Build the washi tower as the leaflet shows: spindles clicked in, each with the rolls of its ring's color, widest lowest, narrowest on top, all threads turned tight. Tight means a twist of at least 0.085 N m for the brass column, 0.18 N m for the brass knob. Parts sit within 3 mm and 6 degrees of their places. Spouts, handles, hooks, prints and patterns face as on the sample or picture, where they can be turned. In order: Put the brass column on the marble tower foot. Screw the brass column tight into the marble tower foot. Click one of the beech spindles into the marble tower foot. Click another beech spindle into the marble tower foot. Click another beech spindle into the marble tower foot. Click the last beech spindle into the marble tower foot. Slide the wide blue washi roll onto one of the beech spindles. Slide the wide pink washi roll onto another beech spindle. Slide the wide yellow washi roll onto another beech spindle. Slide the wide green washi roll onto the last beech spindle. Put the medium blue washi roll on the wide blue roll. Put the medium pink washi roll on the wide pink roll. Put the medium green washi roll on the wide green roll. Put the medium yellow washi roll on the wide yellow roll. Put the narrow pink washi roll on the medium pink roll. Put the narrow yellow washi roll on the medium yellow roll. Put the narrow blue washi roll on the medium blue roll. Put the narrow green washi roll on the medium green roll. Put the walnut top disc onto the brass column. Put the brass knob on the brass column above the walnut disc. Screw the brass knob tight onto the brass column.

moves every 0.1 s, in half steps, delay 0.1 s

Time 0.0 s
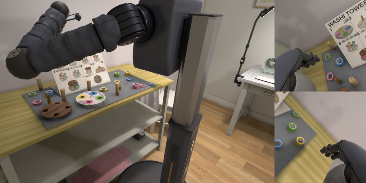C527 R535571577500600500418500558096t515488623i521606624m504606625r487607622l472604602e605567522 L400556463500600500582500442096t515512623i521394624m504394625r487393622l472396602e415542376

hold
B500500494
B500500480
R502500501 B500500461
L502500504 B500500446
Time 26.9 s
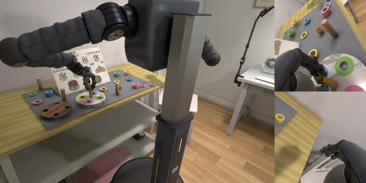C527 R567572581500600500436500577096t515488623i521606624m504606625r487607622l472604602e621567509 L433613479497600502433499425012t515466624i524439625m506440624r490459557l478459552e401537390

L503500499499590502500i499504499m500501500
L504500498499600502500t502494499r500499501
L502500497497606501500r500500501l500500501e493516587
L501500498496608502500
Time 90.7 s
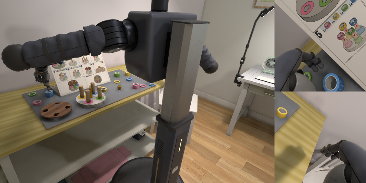C527 R567584581500600500436500577096t515488623i521606624m504606625r487607622l472604602e620580509 L364617490500600499557499418059t515490624i523416626m506416625r490460566l479461560e398544396

L501504503
hold
hold
hold
hold
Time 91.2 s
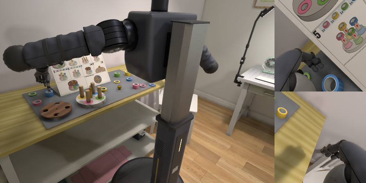C527 R567584581500600500436500577096t515488623i521606624m504606625r487607622l472604602e620580509 L364617491500600500557500418059t515490624i523416626m506416625r490460566l479461560e398545397

L498510499t500498500m500501500
L498520499t501494500i500502500m500503500r500500498l500500499
L497530501501500498500t500499500i500500499m500501500r500501500l500501500
L497532501t500495500i500503500m500503500r500500499l500500499
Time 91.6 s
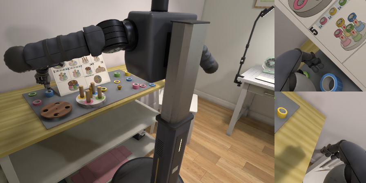C527 R567584581500600500436500577096t515488623i521606624m504606625r487607622l472604602e621580509 L364621491500600500557500418054t515487624i523418625m506418625r490460565l479461559e398546398

L500530500t500499500m500502500r500500501l500500501
L501524498t500497500r500499500l501500500
L500514500t500501500r500500501l500500501
L500508500t500497500i500504500m500504500
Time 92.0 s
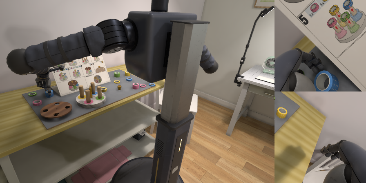C527 R567584581500600500436500577096t515488623i521606624m504606625r487607622l472604602e620580509 L363626491501600500557500418050t515485624i523420626m506420625r490460566l479461559e398549399

Lt500496500i500505500m500505500
Li500505500m500505500
Lt500496500i500505500m500505500
Lt500501500i500503500m500505500
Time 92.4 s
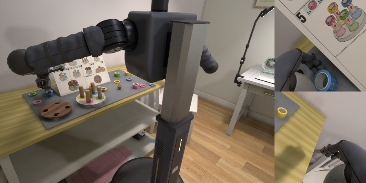C527 R567584581500600500436500577096t515488623i521606624m504606625r487607622l472604602e620580509 L364627491501600500557500418043t515482625i524425626m506425625r490460566l478461560e398549399

Lt500498500m500501500
Lt500492499i500503499m500501499r500500498l501500498
Lt501490498i500502499r500500497
Li500504499m500504499r500500497l501500497
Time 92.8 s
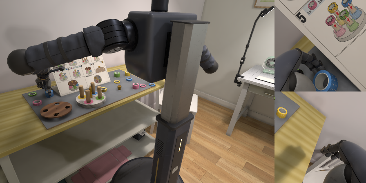C527 R567584581500600500436500577096t515488623i521606624m504606625r487607622l472604602e620580509 L364627491501600500557500418041t515481624i524425625m506425625r490460565l479461558e398549399

L500496500t501492499r500500497
L503482495500502500500t500493499r500500497l500500497
L510464485500508500500r500500497
L527456465500518500500
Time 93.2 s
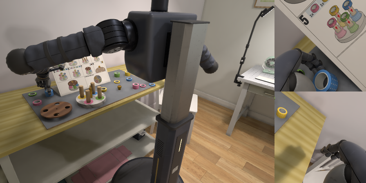C527 R567584581500600500436500577096t515488623i521606624m504606625r487607622l472604602e620580509 L364623489500600500555500416041t515481624i524425625m506426625r490460561l479461555e398547396

L547456444500528500500r500499498l500499498
L563454433500536500500
L574452433500538500500
L584452441500540500500t501492499r500499498l500499499
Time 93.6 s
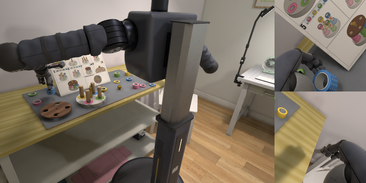C527 R567584581500600500436500577096t515488623i521606624m504606625r487607622l472604602e620580509 L377613476499600500534500406041t515481624i524425625m506426625r490459559l479460553e401538380

L590452450501540498500
L597452466499540497500
L602454481499540497500
L603458501499540497500
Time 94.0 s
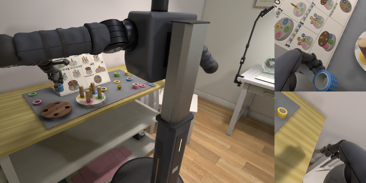C527 R567584581500600500436500577096t515488623i521606624m504606625r487607622l472604602e620580509 L397603469500600500505500400041t515481624i524425625m506426625r490459558l478459553e407531369

L603462519500540500500
L601468539500540500500
L596476555498540499500e468518555
L587484568499540497500
